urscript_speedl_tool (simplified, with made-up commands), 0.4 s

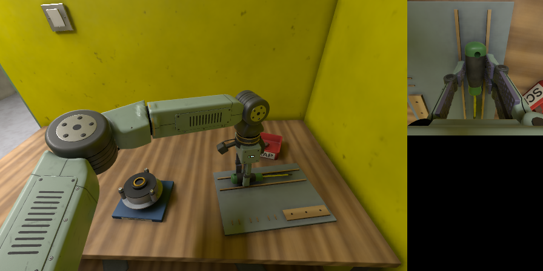R 102 477 430, 0 100 0, -10 0 100, 33. Base. Camera 511, -3 58 81, 100 6 0

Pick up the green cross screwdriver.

speedl(in_tool([0.000, 0.000, 0.000, 0.00, 0.00, 0.00]), a=5)
rq_move(217)
set_base([0.000, 0.000, 0.000])
